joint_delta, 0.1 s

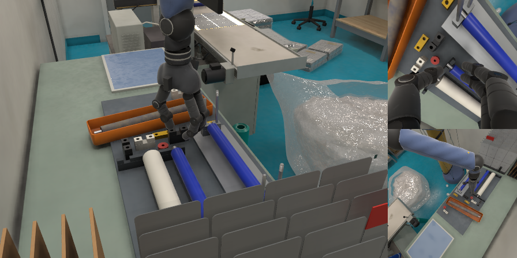R joints 94 67 -119 93 -65 -1 -3, 696 -619 972, 1 -2 -100, -48 88 -2, 39, tips 0 -32 176, 15 31 178, -15 30 178. Torso joints 905. Base. Camera 1008 55 1442, -39 -74 -54, -88 47 -2

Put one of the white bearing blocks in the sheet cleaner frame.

R479480522420491512626501t500501500i500500500m500500500 B500500500
